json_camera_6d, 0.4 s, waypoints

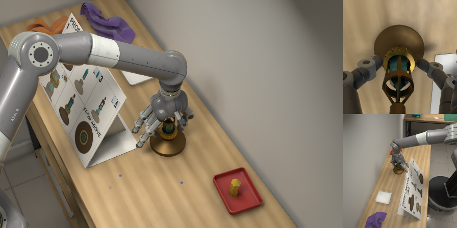R -11 48 1707, -4 64 77, -94 23 -24, 62, tips 0 -44 176, 30 104 172, 0 41 178, -30 100 174. Camera 1414, 4 -64 -77
{"arm": {"position": [-0.011, 0.048, 1.707], "rotation": [0.334, 0.731, -0.595, -0.942, 0.231, -0.244], "gripper": 0.062, "thumb": [0.000, -0.044, 0.176], "index": [0.030, 0.104, 0.172], "middle": [0.000, 0.041, 0.178], "ring": [-0.030, 0.100, 0.174]}}

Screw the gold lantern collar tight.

{"arm": {"position": [-0.010, 0.047, 1.706], "rotation": [0.929, 0.308, -0.205, -0.368, 0.704, -0.607], "gripper": 0.067, "thumb": [0.000, -0.046, 0.176], "index": [0.030, 0.124, 0.158], "middle": [0.000, 0.044, 0.178], "ring": [-0.030, 0.123, 0.158]}}
